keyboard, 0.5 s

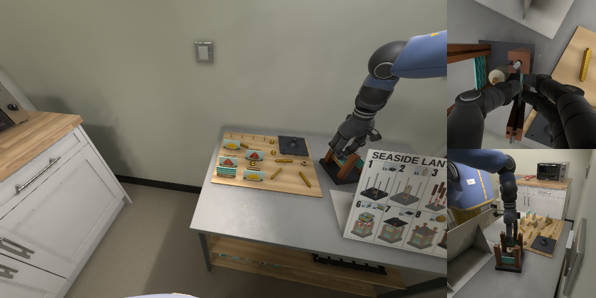R 476 488 504, 10 99 3, -98 10 -16, 0, tips 0 -12 176, 15 9 177, -15 9 177. Base. Camera 611, 0 68 74, 100 1 0

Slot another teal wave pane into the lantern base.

> f31 l2
